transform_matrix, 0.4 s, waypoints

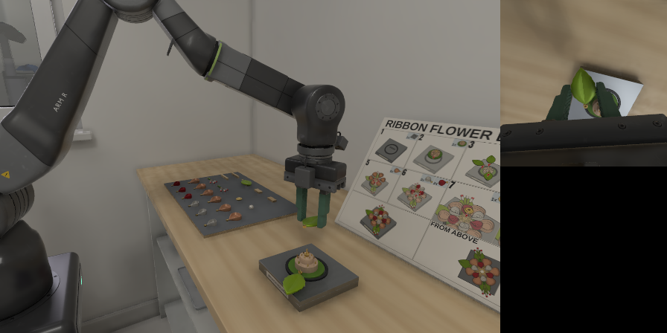R 609 -181 87, 0 1 -100, 34 -94 -1, 36. Base. Camera 247 -601 346, 45 85 -27, 88 -47 -1
matrix: 0.942 0.335 -0.002 0.609 0.335 -0.942 0.008 -0.181 0.000 -0.009 -1.000 0.087; gripper: 0.036
base: 0.000 0.000 0.000

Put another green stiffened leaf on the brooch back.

matrix: 0.877 0.480 -0.004 0.603 0.480 -0.877 0.005 -0.210 -0.001 -0.007 -1.000 0.057; gripper: 0.020
